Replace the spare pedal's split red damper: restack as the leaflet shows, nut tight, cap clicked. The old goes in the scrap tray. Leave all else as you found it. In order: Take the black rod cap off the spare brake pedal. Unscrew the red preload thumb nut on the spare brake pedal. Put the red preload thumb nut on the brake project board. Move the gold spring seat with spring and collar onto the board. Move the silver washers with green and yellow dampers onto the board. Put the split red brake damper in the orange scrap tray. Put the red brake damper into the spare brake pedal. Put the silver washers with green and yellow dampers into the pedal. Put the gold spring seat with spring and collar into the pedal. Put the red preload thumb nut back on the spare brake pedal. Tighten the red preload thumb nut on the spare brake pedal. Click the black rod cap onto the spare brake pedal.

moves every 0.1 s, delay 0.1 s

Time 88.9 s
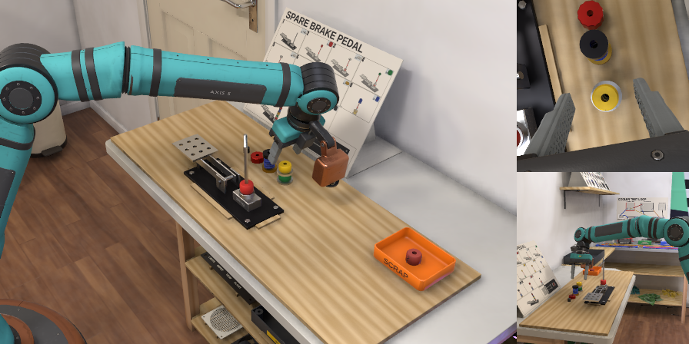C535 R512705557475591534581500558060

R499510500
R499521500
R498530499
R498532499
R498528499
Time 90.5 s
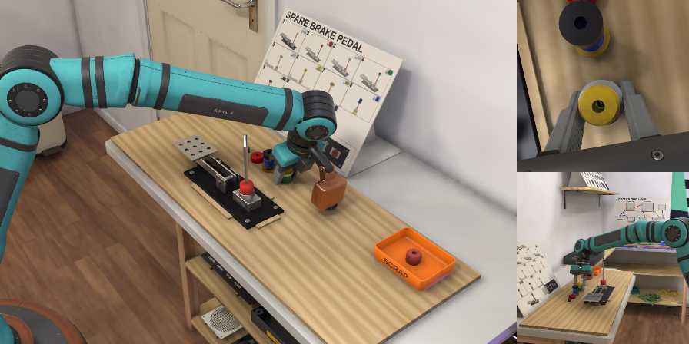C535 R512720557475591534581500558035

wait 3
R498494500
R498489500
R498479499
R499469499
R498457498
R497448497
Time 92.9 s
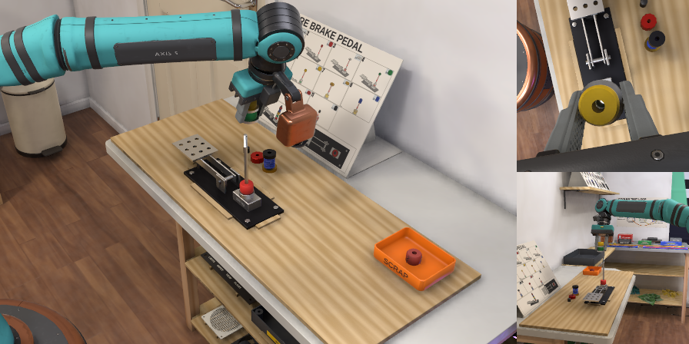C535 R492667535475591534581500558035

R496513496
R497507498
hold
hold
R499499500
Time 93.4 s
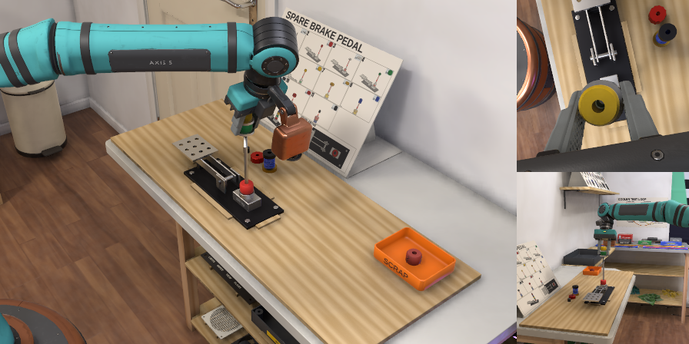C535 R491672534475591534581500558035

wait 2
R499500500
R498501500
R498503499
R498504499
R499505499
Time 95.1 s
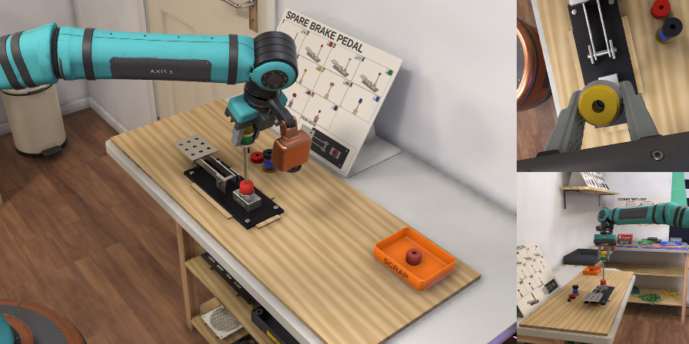C535 R491679534475591534581500558035

R499506499
R499506499
R499505499
R499504500
hold
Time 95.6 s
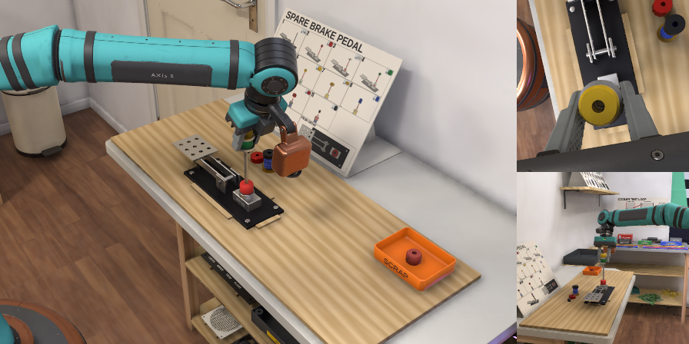C535 R491682534475591534581500558035

hold
hold
R498498499
hold
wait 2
R499504500
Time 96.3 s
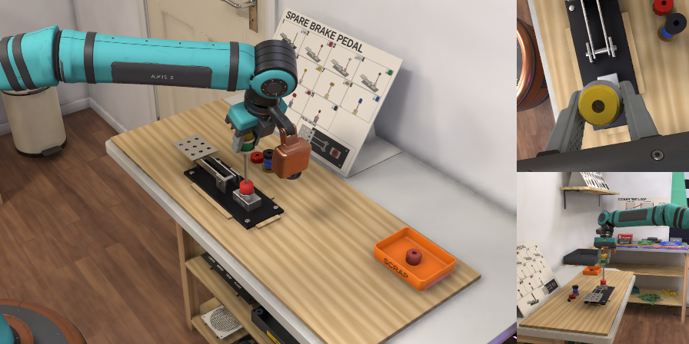C535 R491683534475591534581500558035

R499511500
R499523500
R499533500
R499540500
R498541499
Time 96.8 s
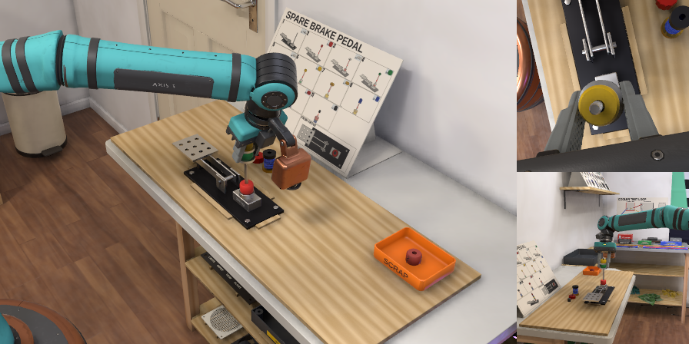C535 R491690534475591534581500558035

R498536499
R498528499
R499518500
R499512500
R499506500
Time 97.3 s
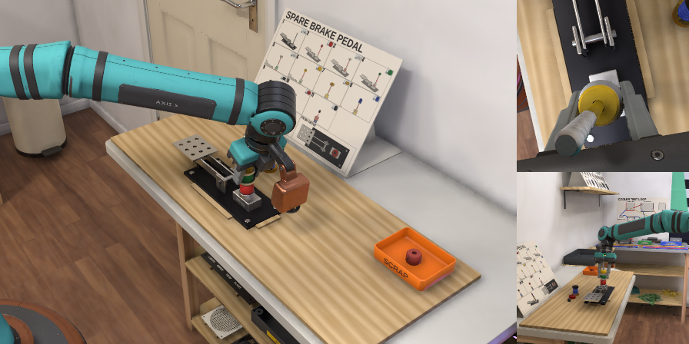C535 R491703534475591534581500558035

hold
hold
hold
R499500499500500500518
hold
hold
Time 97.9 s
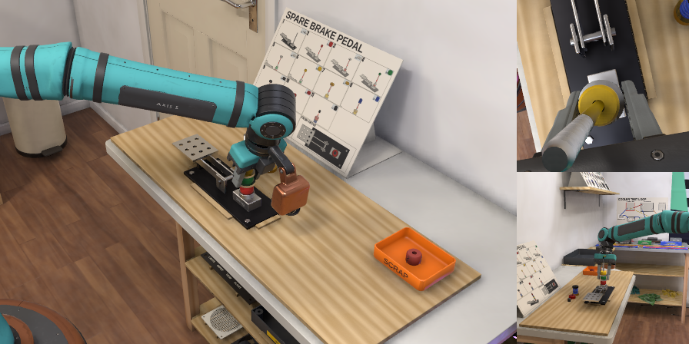C535 R491705534475591534581500558049

hold
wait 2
R498493500
R498487500
R499474500
R499464500
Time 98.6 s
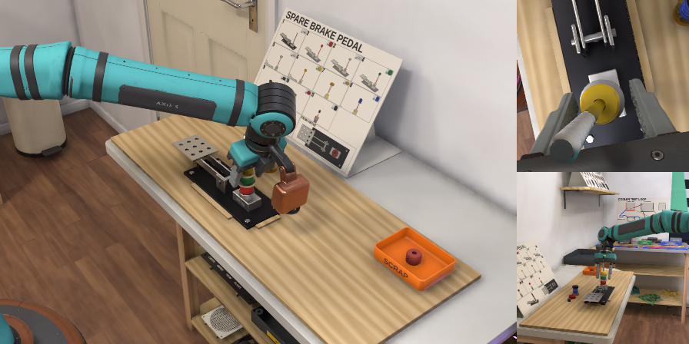C535 R491703534475591534581500558053

R499454500
R498449500
R498447500
R498446500
R499447500
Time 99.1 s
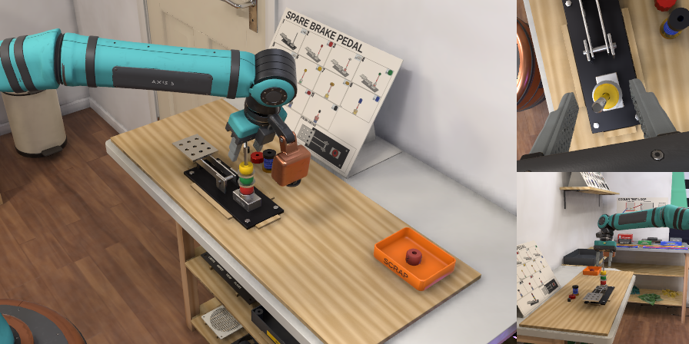C535 R491685534475591534581500558053

R500449501499499499500
R502456507496500496500
R505466516492500494503
R510479530488500491500
R515493542484500489500
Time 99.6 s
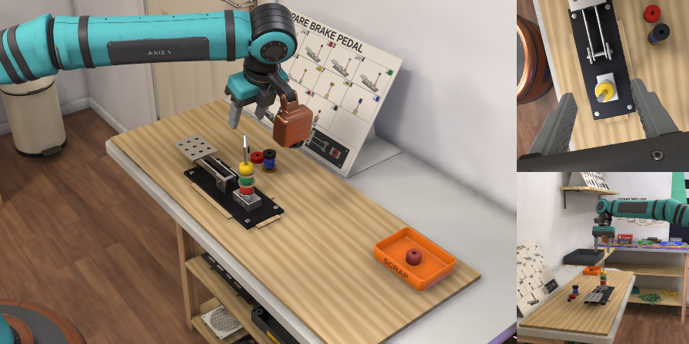C535 R492668536479593529581500558056

R519508550483500487500
R519520553483500487500
R518532551486500488500
R517541547488500490500
R514550540491500493500
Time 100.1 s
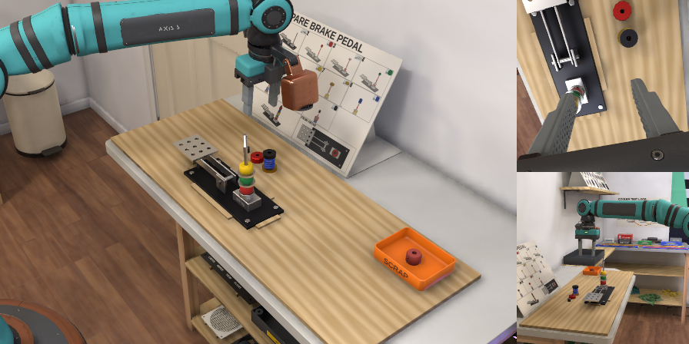C535 R500674556494600507581501558056

R511555533494500495500
R507557525
R504555517
R502547510
R500537505
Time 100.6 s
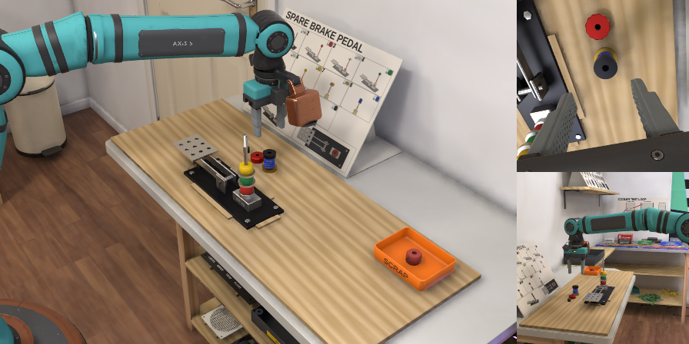C535 R504696567499600500581501558056

R499527502
R499519501
hold
R499504500
hold
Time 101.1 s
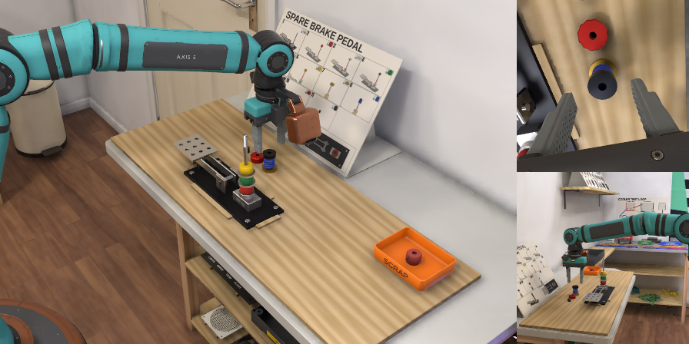C535 R505706568500600500581500558056

hold
hold
R499504500
R499510500
R499521500
R498529500
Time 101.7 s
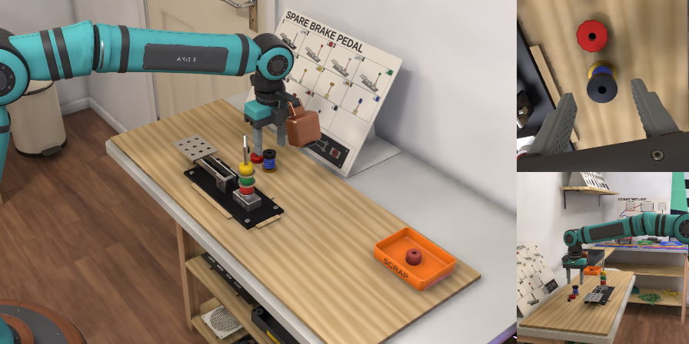C535 R505708568500600500581500558056

R498531500
R498528500
R499521500
R499515499
hold
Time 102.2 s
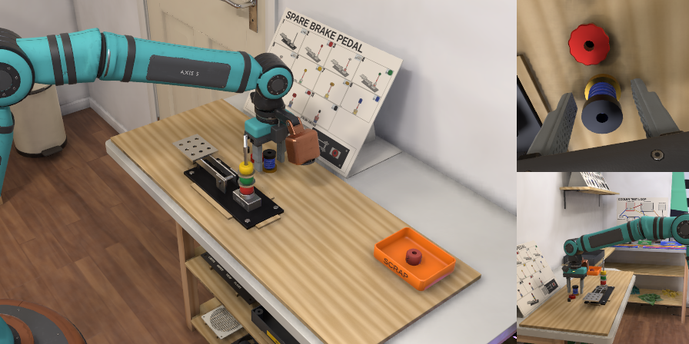C535 R504719568500600500581500558056

hold
hold
R499499500500500500460
R499499500500500500460
R499499500500500500460
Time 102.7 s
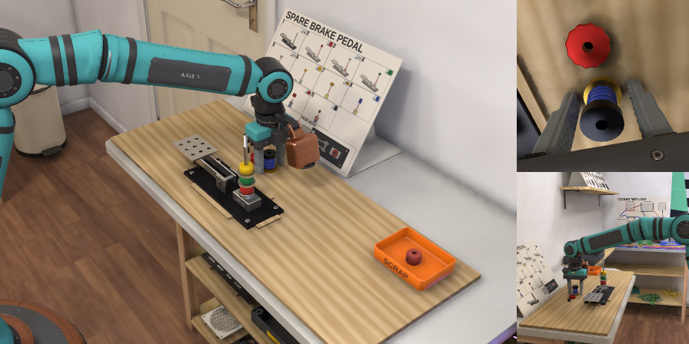C535 R505721568500600500581500558039

R498498500500500499490
R498498500500500499490
R498498500500500500490
hold
hold
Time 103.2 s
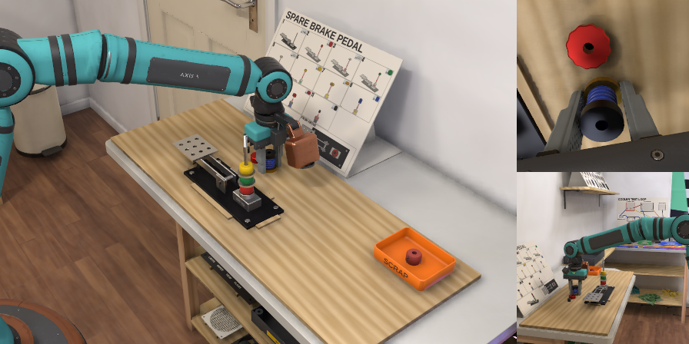C535 R504721568500600500581500558035

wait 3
R499494500
R499489499
R499478499
R499467499
R498454498
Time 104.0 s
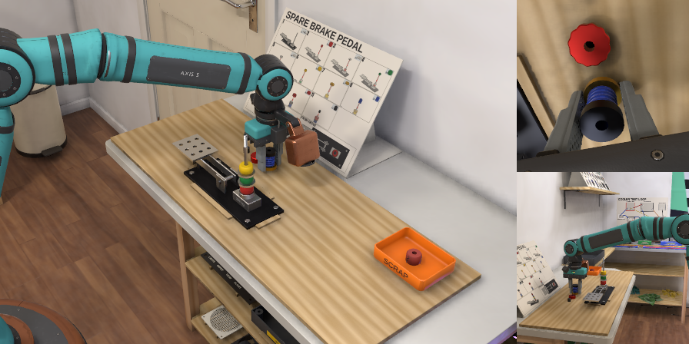C535 R504719568500600500581500558035

R497446496
R496440493
R495439489
R494439484
R492440480
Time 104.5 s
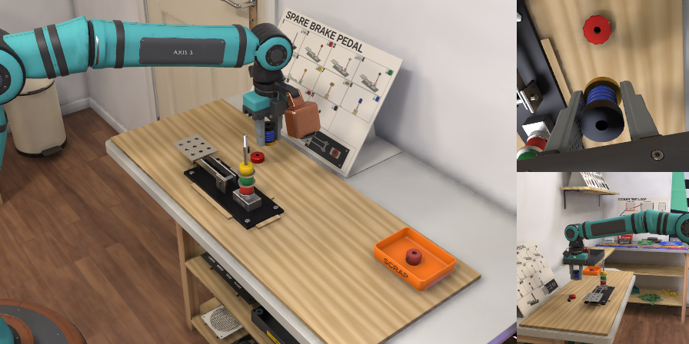C535 R504699566500600500581500558035

R490443475
R488446470
R486451464
R484455459
R482463454
